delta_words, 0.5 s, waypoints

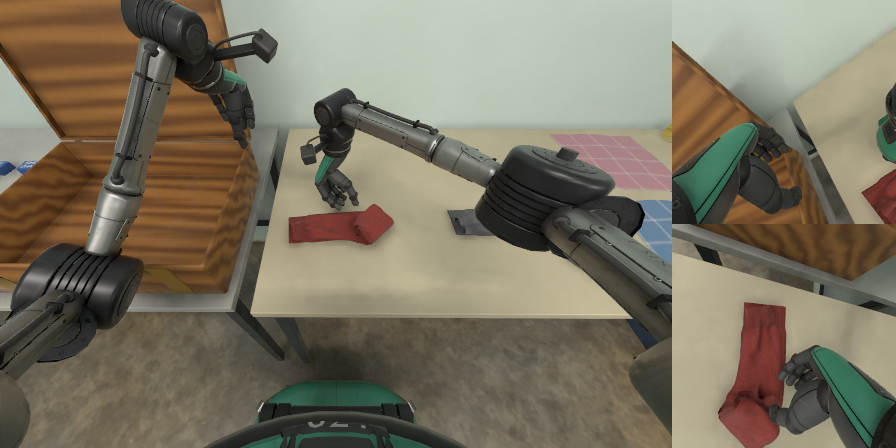R 24 445 407, 54 80 -28, -70 60 38, 36, tips 15 21 124, 21 72 125, 4 72 125, -13 72 122, -27 75 110. L -181 280 449, -1 100 0, 6 0 -100, 51, tips 15 -14 124, 21 -79 125, 4 -80 125, -12 -80 121, -27 -82 109. Base. Head 0 45. Camera 1285, 0 79 61, 100 0 0

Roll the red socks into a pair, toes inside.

R right 5 up 21 near 3 tipaway 6 cw 2 tipleft 11 open 26t500487500i500513500m500514500r500514500l500514500 L right 0t500500500i500500500m500499500r500500500l500500500 B500500500
